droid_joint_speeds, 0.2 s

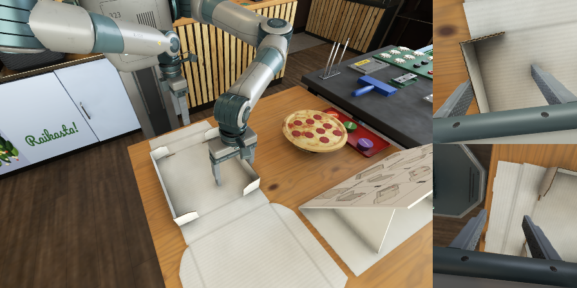R joints 106 7 -111 127 88 -67 28, 395 25 89, 6 0 -100, 100 0 6, 70. L joints 82 18 -93 79 -97 84 -122, 677 75 16, 0 2 -100, -5 -100 -2, 101. Torso joints 665. Base. Camera 1011 -139 571, -63 30 -72, 49 87 -6

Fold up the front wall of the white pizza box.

[-0.07, -0.02, -0.06, -0.01, -0.10, 0.02, 0.04, 0.45, 0.00, 0.00, 0.00, 0.00, 0.00, 0.00, 0.00, 0.21, 0.000, 0.000, 0.000, 0.00]
